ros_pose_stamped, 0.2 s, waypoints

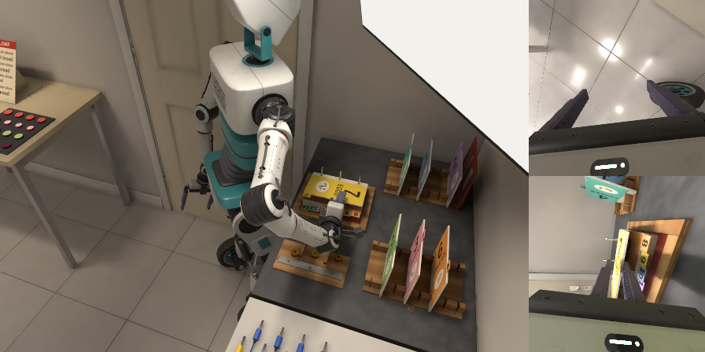R 255 -309 899, 62 75 -24, -15 -18 -97, 23. L -181 326 393, -34 0 -94, 94 3 -34, 128. Base. Camera -299 -1128 1860, 24 71 -67, 94 -33 -2
right_pose: {position: {x: 0.2546, y: -0.3088, z: 0.8992}, orientation: {x: -0.741, y: 0.267, z: -0.209, w: 0.580}}
right_gripper: {position: 0.0225}
left_pose: {position: {x: -0.1811, y: 0.3264, z: 0.3931}, orientation: {x: -0.688, y: -0.705, z: 0.120, w: 0.125}}
left_gripper: {position: 0.1280}
base: {forward: 0.0000, left: 0.0000, turn_left: 0.000}

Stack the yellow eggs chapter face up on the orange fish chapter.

right_pose: {position: {x: 0.2543, y: -0.3089, z: 0.8995}, orientation: {x: -0.742, y: 0.267, z: -0.205, w: 0.580}}
right_gripper: {position: 0.0416}
left_pose: {position: {x: -0.1806, y: 0.3272, z: 0.3930}, orientation: {x: -0.684, y: -0.708, z: 0.122, w: 0.126}}
